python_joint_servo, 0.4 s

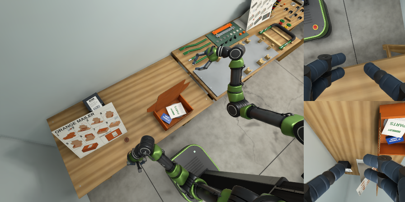R joints 15 31 107 34 -83 -164, 671 -223 1155, 24 57 -78, -97 11 -22, 26, tips 0 -22 145, 12 21 146, -12 21 146. L joints 18 4 118 -40 -102 -147, 405 420 951, -24 8 -97, 31 95 0, 26, tips 0 22 145, 12 -21 146, -12 -21 146. Torso joints 648. Base. Camera 377 388 1885, 31 -27 -91, -58 -82 5
right.servo_j([0.257, 0.536, 1.874, 0.601, -1.451, -2.864])
right.gripper.move(0.026)
right.move_thumb(0.000, -0.022, 0.145)
right.move_index(0.012, 0.021, 0.146)
right.move_middle(-0.012, 0.021, 0.146)
left.servo_j([0.311, 0.065, 2.065, -0.706, -1.776, -2.571])
left.gripper.move(0.026)
left.move_thumb(0.000, 0.022, 0.145)
left.move_index(0.012, -0.021, 0.146)
left.move_middle(-0.012, -0.021, 0.146)
torso.move(0.648)
base.move(0.000, 0.000, 0.000)

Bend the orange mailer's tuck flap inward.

right.servo_j([0.256, 0.537, 1.876, 0.600, -1.453, -2.862])
left.servo_j([0.312, 0.066, 2.068, -0.706, -1.778, -2.575])
left.move_index(0.012, -0.021, 0.147)
left.move_middle(-0.012, -0.021, 0.147)
torso.move(0.637)
